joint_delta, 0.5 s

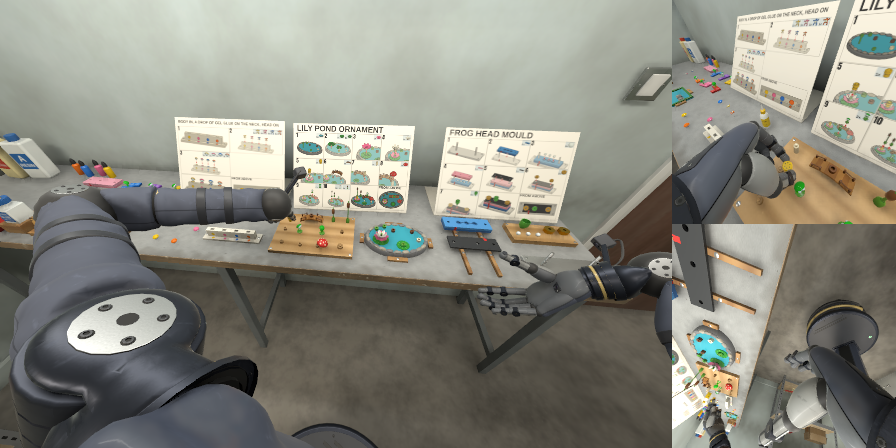R joints 54 29 -40 76 100 -93 117, 556 -62 129, -21 98 -4, -9 -6 -99, 96, tips 15 -12 123, 21 106 124, 4 106 125, -13 107 122, -28 104 102. L joints 61 84 -77 119 32 -80 142, 493 490 76, 50 -3 -86, -6 -100 0, 4, tips 15 -33 124, 16 -59 125, 7 -44 68, -10 -40 60, -21 -39 54. Torso joints 629. Base. Head 35 42. Camera 118 48 547, 61 43 -67, 57 -82 0

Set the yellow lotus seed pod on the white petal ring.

Rt500500500 L577440463514514571365496t500492497i501507498m500500495r499499496l500499498 B500500500
